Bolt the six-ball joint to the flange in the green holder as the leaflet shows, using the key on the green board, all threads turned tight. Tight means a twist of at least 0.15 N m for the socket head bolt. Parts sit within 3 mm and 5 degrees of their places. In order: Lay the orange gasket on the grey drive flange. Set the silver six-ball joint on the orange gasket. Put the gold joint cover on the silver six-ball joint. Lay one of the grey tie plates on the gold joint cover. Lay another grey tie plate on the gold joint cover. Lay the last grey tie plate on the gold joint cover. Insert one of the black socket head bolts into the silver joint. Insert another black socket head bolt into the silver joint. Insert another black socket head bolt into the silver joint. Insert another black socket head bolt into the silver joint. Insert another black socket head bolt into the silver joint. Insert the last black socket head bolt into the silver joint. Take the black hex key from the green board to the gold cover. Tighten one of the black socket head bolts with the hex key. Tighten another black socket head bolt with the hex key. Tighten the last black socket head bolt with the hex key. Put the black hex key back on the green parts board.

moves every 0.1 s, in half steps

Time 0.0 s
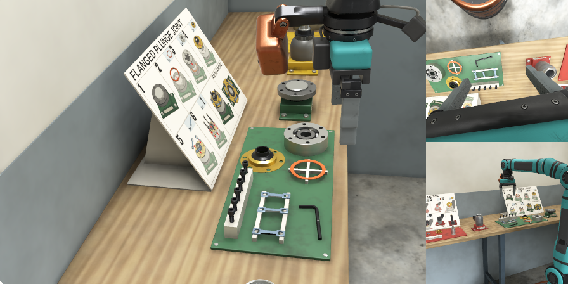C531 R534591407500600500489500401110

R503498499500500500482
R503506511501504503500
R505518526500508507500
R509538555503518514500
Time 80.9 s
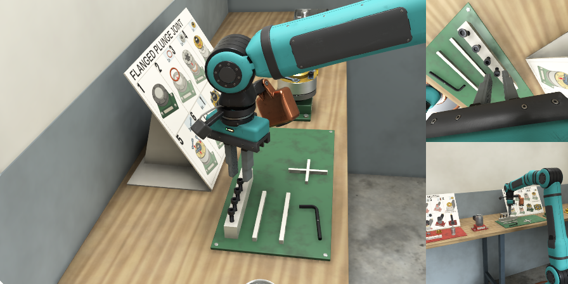C531 R497640447500600501419500559021

hold
hold
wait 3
R502498501
hold
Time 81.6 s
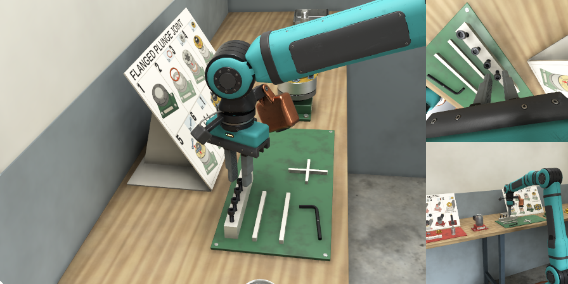C531 R497643446500600500420500560021

hold
R502498501
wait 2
R501498498500500500478
hold
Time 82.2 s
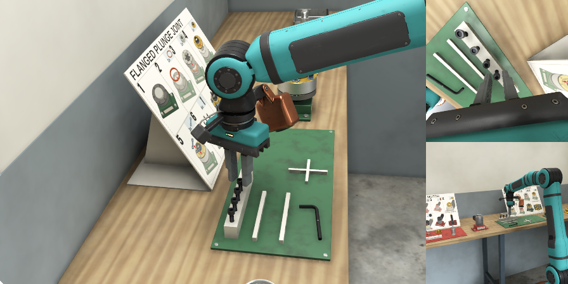C531 R497643447500600500420500560021

hold
hold
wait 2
R503482499
R503466499
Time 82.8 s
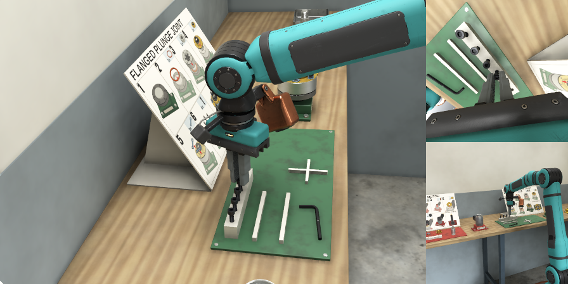C531 R497643447500600500420500560010

R503446499
R502436504500502500500
R511432525500504500500
R520434552500508500500
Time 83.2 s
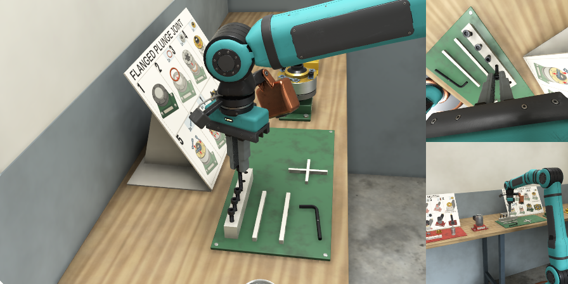C531 R497634447500600500420500560010

R531446584500512500500
R539458610500514500500
R544468625500516500500
R547472631500516500500
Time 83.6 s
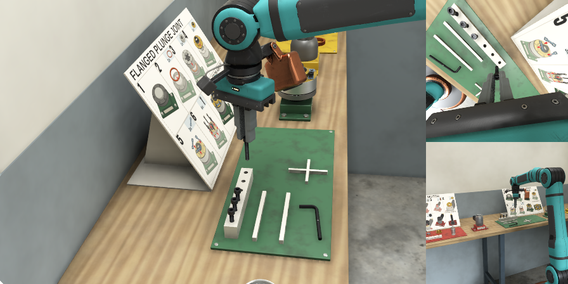C531 R502626463500600499424500566010

R549472632503518499500
R549474632503518499500
R549474632503518499500
R549474632500516500500
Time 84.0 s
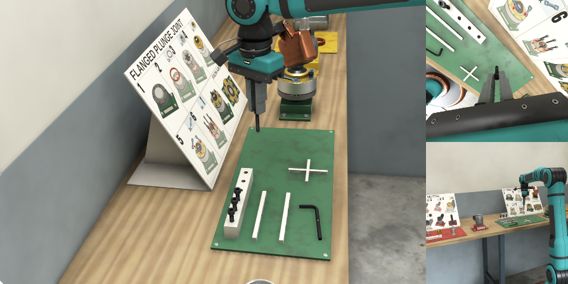C531 R508623481500600500430500572010

R549472632500516500500
R549472632500518500500
R547472631503518499500
R547474631503518499500
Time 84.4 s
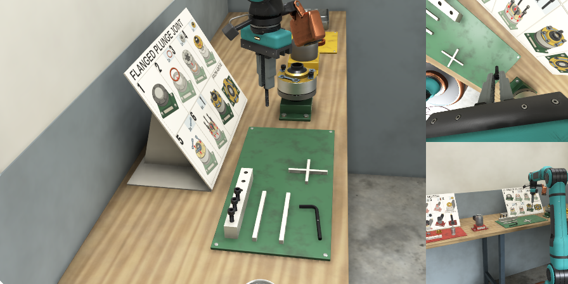C531 R516619505500600499438501579010

R548474630503516499500
R548474630500516500500
R546474624500516500500
R542476612500516500500
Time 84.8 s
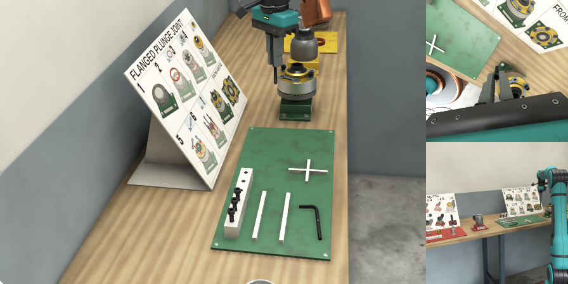C531 R523615526500600499446501584010

R534480591503512499500
R525484567503508499500
R516490540
hold
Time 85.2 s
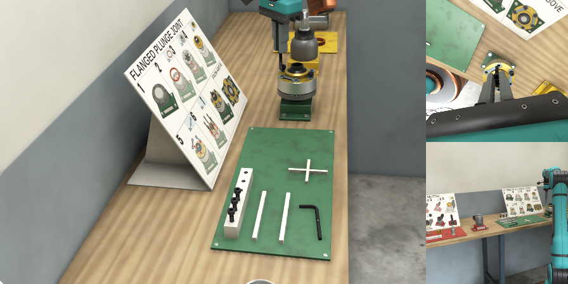C531 R528613539500600500450500587010

R504494505500502500500
hold
hold
hold
hold
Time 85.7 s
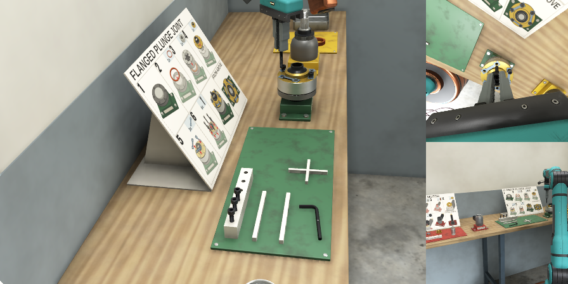C531 R528612540500600500451500587010

hold
R502496497
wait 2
R502514497502500501500
R502532497
R502540497
R504538498
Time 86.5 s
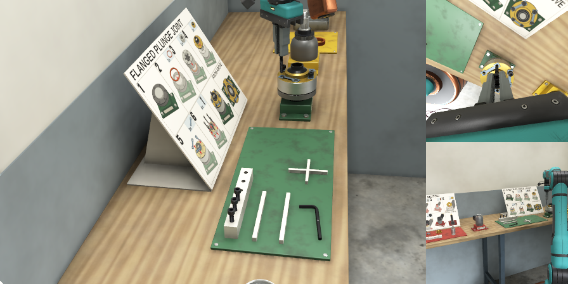C531 R528616540500600500451500587010

R504536498
R504538498
R502540497
R501540498
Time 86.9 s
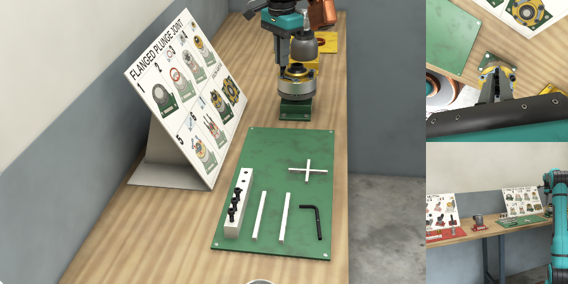C531 R528623540500600500451500587010

R502532497
R501524498
R501512498
hold
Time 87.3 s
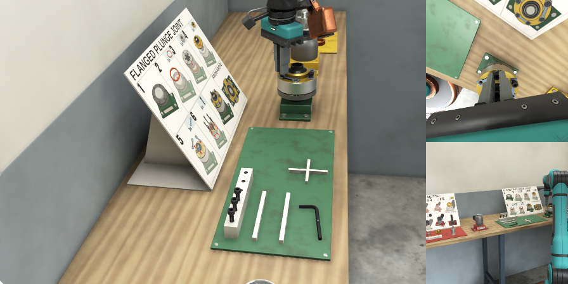C531 R528628540500600500451500587010

hold
R502498497
hold
hold
R502496497500500500512
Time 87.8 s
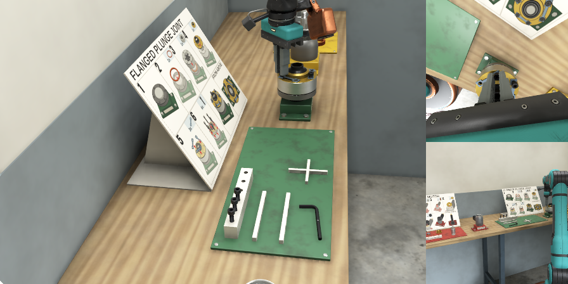C531 R528628540500600500451500587010

hold
hold
hold
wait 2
R501486498
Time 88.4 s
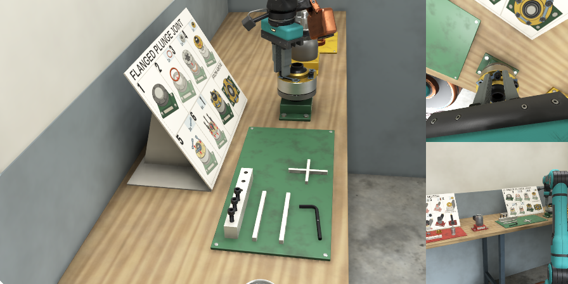C531 R528628540500600500451500587022

R500474493
R493464470500496500500
R484462441500492500500
R472476408500488500500
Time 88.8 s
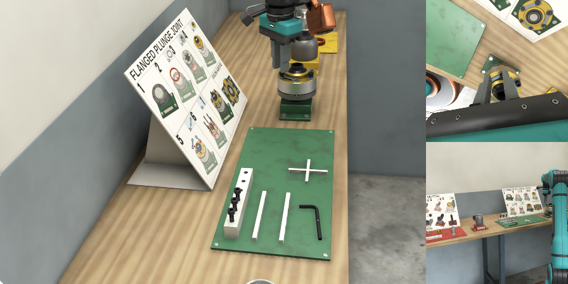C531 R527624535500600500449500586022

R462494381500486500500
R455510365500484500500
R455516358500484500500
R456518356500484500500
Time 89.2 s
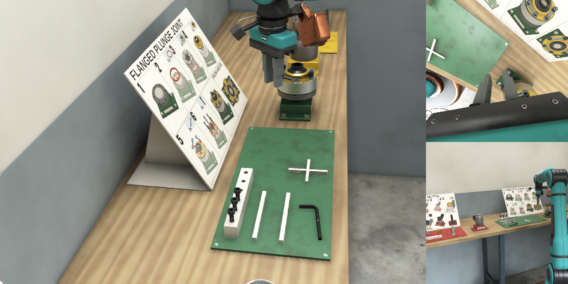C531 R520625514500600501442500582022

R454518355500484500500
R454516355499484502500
R454516355499482502500
R454516355499482502500
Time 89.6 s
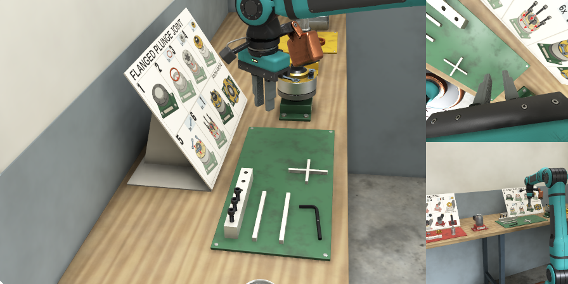C531 R512628491500600501435499576022

R454518355500482500500
R454518355498484499500
R454518355498484499500
R454518355497484501500
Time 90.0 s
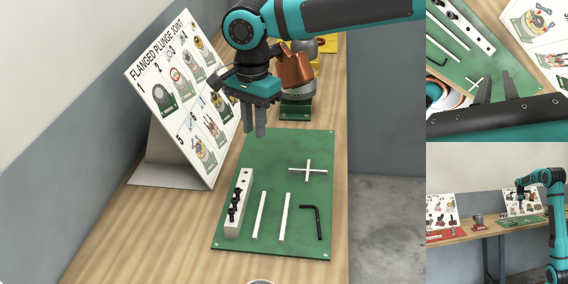C531 R506631472501600501429500570022

R453518357499484502500
R455520358499484502500
R457522366499484502500
R464530389497486501500
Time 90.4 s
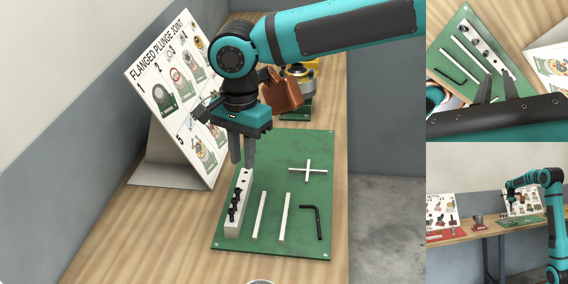C531 R498635447500600501422499563022

R474538419497488501500
R485542451
R494538475
R500524493
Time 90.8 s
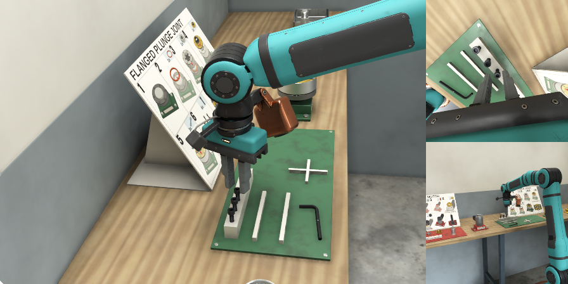C531 R495642439500600500420500560022

R501512498500500500500
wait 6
R502498501
hold
hold
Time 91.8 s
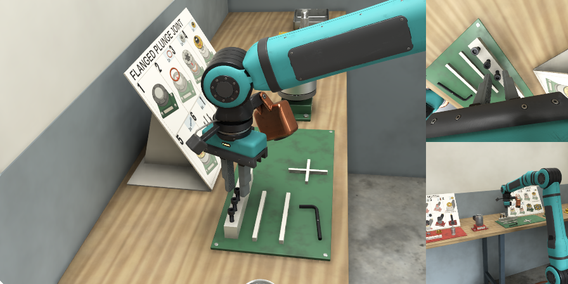C531 R495643439500600500420500560022

R502496501
R502496501500500500478
hold
R502498501
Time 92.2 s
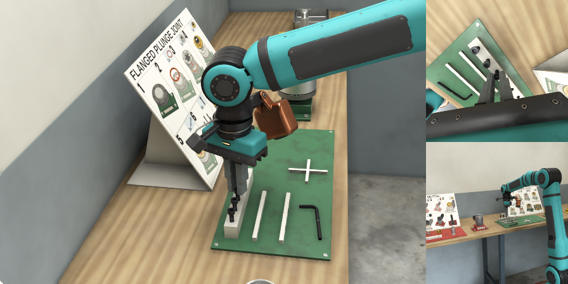C531 R495643439500600500420500560010

hold
hold
hold
R503482499
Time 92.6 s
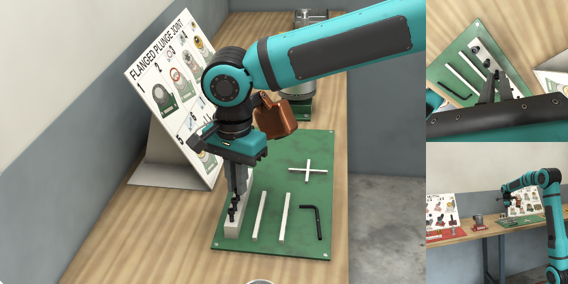C531 R495643439500600500420500560010

R503466499
R503446499
R502436504
R514432523500504500500
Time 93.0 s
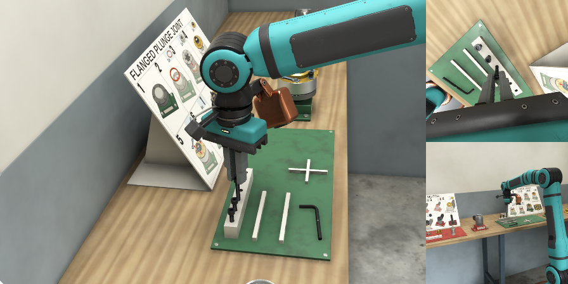C531 R495635439500600500420500560010

R527434549500506500500
R543444580500510500500
R554458603500512500500
R561468619500514500500
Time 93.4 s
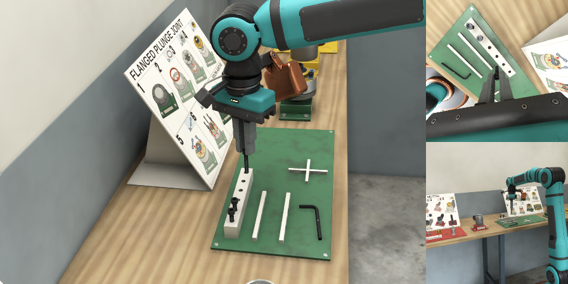C531 R501627452500600499423501564010

R565472624500514500500
R565472624502514501500
R567472625503514499500
R566472626503514499500
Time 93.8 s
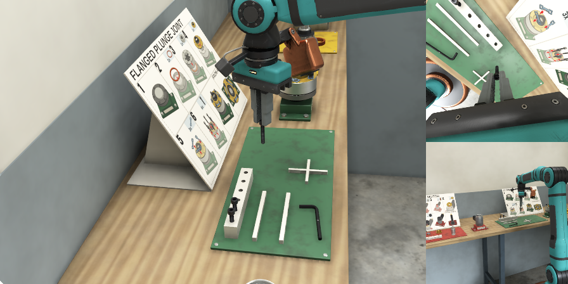C531 R511623472500600499428500570010

R566474626501514498500
R564474625501514498500
R565474624501514498500
R565472624503514499500
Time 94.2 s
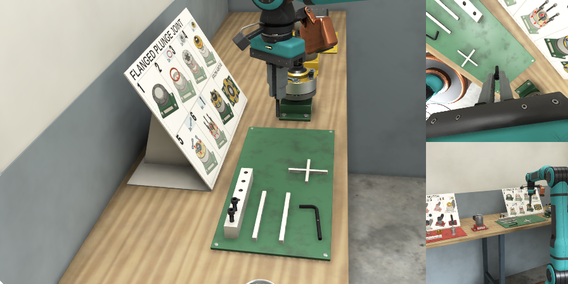C531 R521619492500600499434501575010

R565472624502516501500
R565472624502516501500
R565472624500514500500
R567472625501514498500
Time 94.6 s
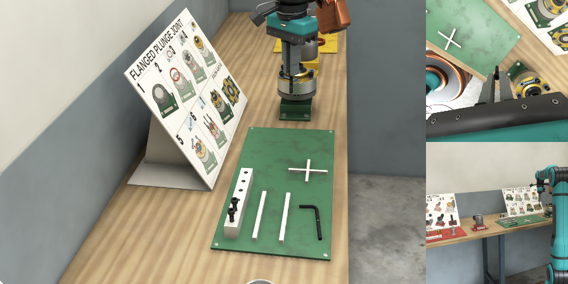C531 R531615512500600499440500580010

R567472625501514498500
R565474624501514498500
R565474621501514498500
R561478616502514501500
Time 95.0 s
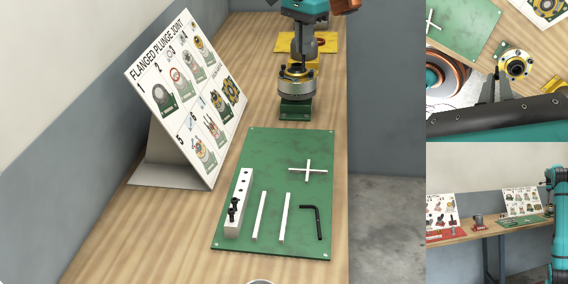C531 R541611532500600499446501584010

R556486604502512501500
R545498581502510501500
R531510554
R517514529501504498500
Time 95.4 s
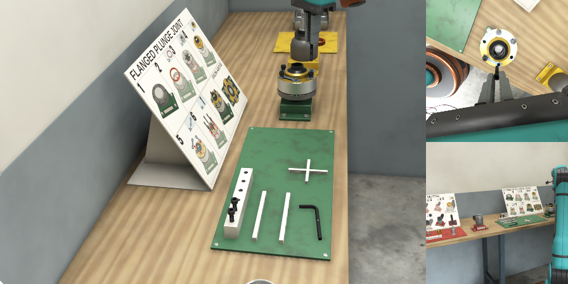C531 R548612545500600500451500587010

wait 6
R502496497
hold
hold
R500516496
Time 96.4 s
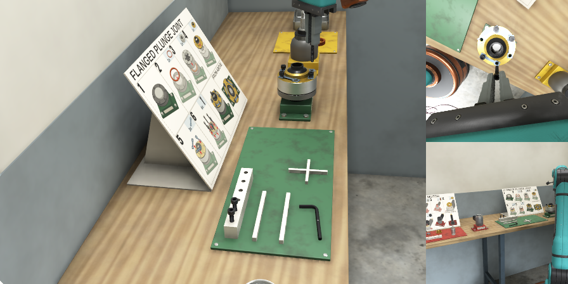C531 R548612546500600500451500587010

R500532496
R500540496
R502538497
R502536497
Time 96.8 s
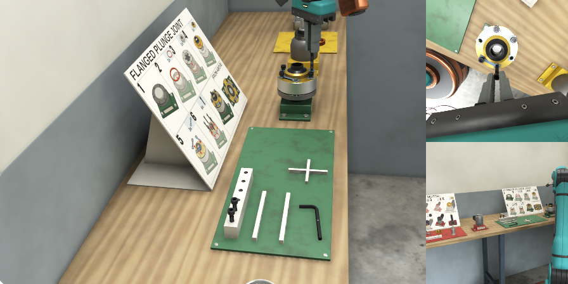C531 R548618546501600500451501587010

R504538498
R501540498
R501540498
R501534498
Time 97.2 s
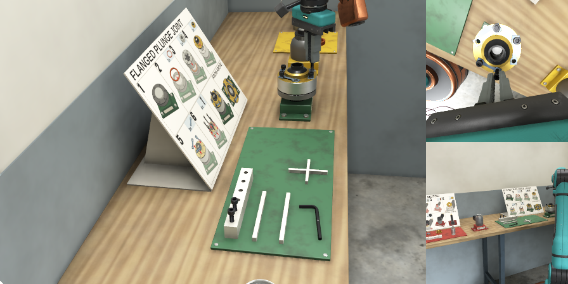C531 R548625546500600500451501587010

R501524498
hold
hold
R502500497
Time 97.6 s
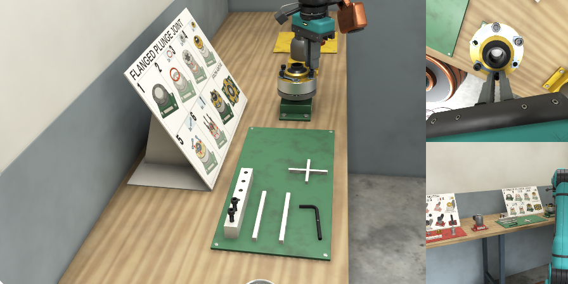C531 R548628546500600500451500587010

hold
hold
R502498497500500500511
hold
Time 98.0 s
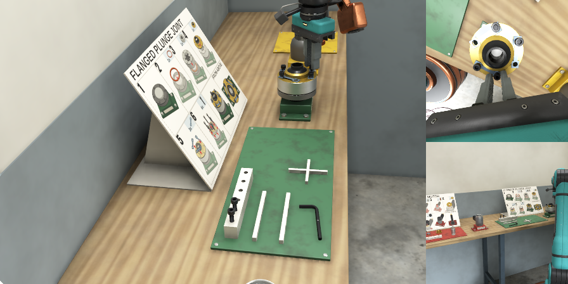C531 R548628546500600500451500587021

hold
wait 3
R503484499
R500472496
R491454476500494500500
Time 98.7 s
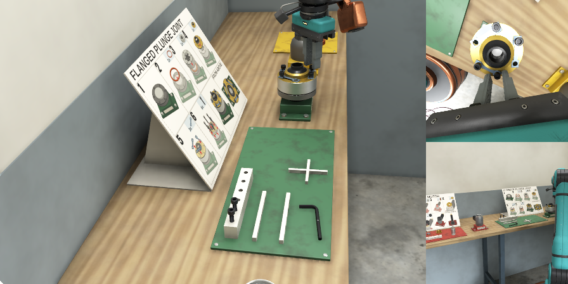C531 R548628546500600500451500587021

R477448449500488500500
R461460413500480500500
R448480389502476501500
R441500373500474500500
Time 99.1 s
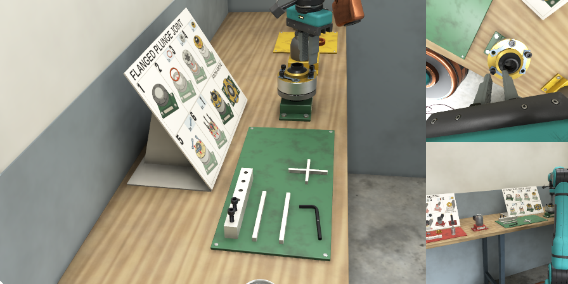C531 R544621538501600500446500584021

R439512369500472500500
R438516367499472502500
R438518367499472502500
R437516364499472502500
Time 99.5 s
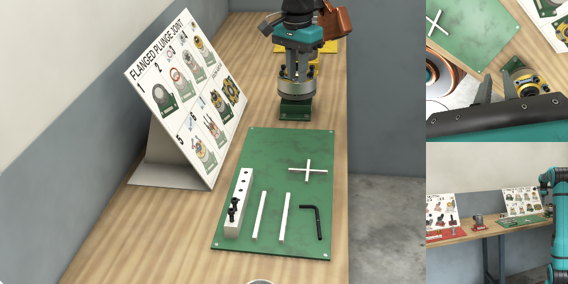C531 R534623517501600500434500575021

R437516364500472500500
R437516364500472500500
R439516365499472502500
R438516367499472502500
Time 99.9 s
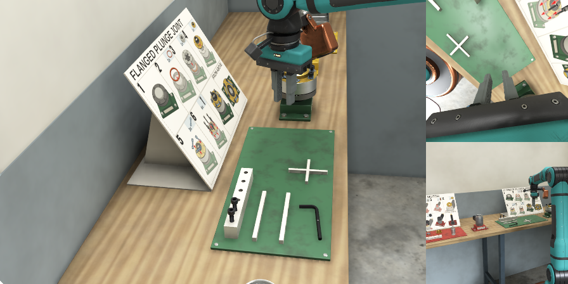C531 R524626496501600501423500564021

R438518367499472502500
R436518366499472502500
R436518366499472502500
R436516366497472501500
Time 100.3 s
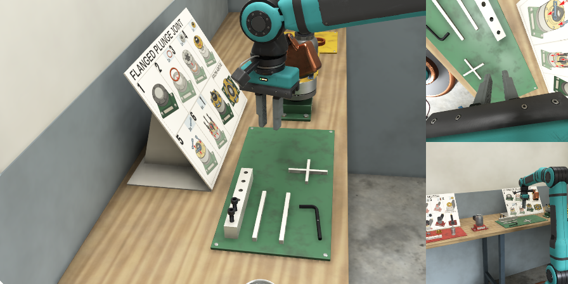C531 R513630472500600501413500549021

R436518366498472499500
R436518366500472500500
R436518366499472502500
R440518368499472502500
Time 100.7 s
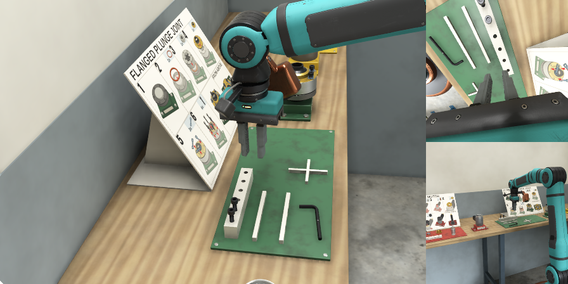C531 R503633451500600501406500535021

R443520374497474501500
R453528397499478502500
R464538424499482502500
R479542457
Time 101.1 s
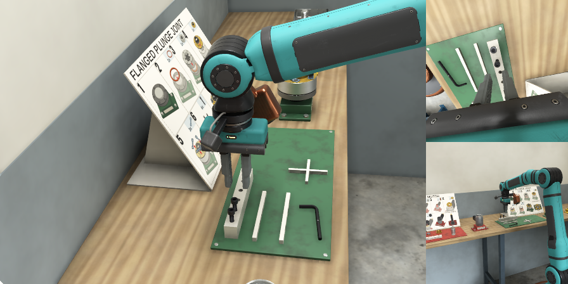C531 R495637434500600501403500523021

R492538479
R500526493
hold
hold
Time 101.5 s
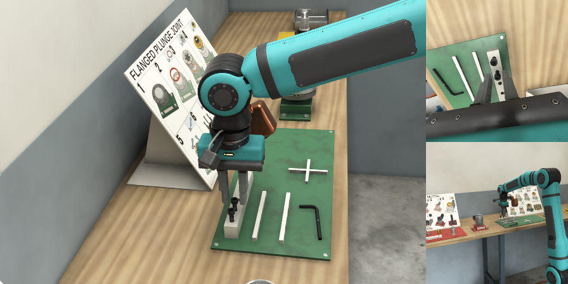C531 R493643431500600500402500520021

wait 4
R502498501
hold
hold
R500496500
R500496500500500500478
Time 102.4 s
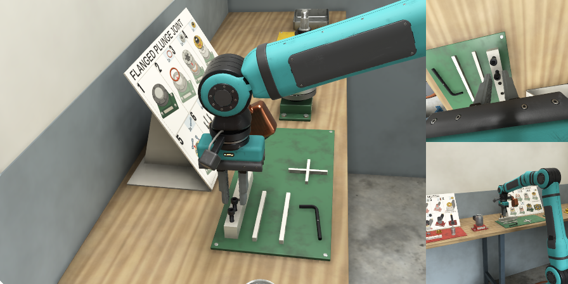C531 R493643431500600500402500520021

hold
hold
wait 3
R502482501
R502464501
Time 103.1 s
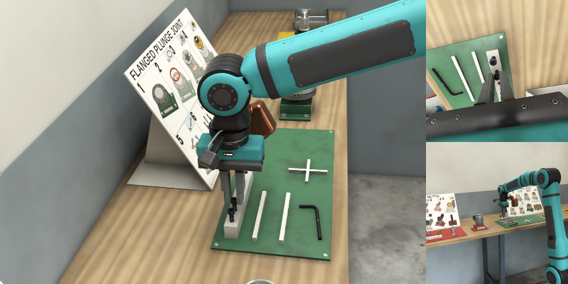C531 R493643431500600500402500520012

R502446501
R503436502
R512434523
R523434551
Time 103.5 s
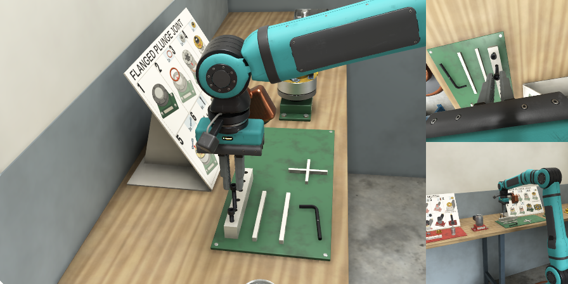C531 R493634432500600500402500520012

R535444585
R546456610
R551466624
R552470630
